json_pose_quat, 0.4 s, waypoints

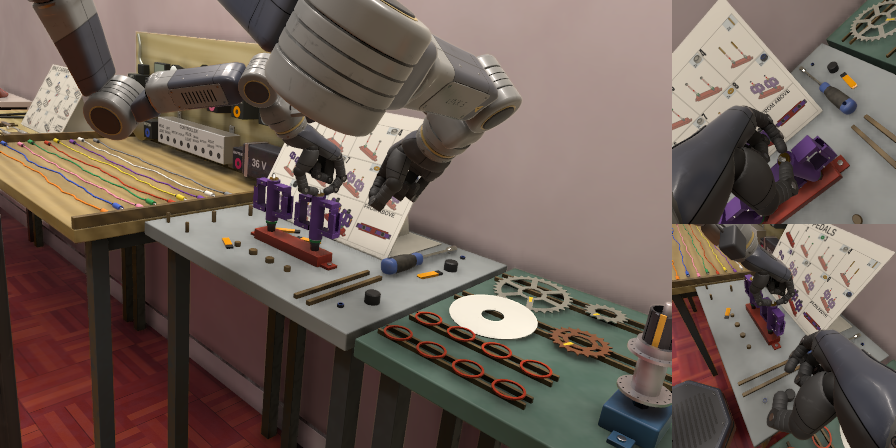R 355 -278 178, -30 35 -88, 76 65 0, 14, tips 17 26 106, 17 67 108, 6 43 74, -10 40 66, -21 39 59. L 461 -76 127, 4 -2 -100, -99 17 -4, 5, tips 18 -33 106, 20 -60 109, 6 -45 63, -10 -43 56, -22 -42 51. Base. Camera -260 -757 390, 72 63 -30, 68 -73 9
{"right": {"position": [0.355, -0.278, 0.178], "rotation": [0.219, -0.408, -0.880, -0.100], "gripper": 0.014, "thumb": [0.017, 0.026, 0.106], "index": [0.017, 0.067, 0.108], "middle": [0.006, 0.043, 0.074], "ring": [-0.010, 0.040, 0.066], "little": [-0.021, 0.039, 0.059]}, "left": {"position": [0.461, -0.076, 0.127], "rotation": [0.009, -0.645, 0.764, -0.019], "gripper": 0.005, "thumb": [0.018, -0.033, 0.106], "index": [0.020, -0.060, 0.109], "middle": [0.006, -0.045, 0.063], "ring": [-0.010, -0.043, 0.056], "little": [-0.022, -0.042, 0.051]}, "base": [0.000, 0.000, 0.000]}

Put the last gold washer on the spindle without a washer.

{"right": {"position": [0.356, -0.272, 0.151], "rotation": [0.182, -0.472, -0.858, -0.083], "gripper": 0.010, "thumb": [0.017, 0.029, 0.106], "index": [0.017, 0.065, 0.107]}, "left": {"position": [0.461, -0.075, 0.129], "rotation": [0.009, -0.645, 0.764, -0.016], "gripper": 0.008, "thumb": [0.018, -0.030, 0.106], "index": [0.019, -0.063, 0.109], "ring": [-0.011, -0.043, 0.056]}}
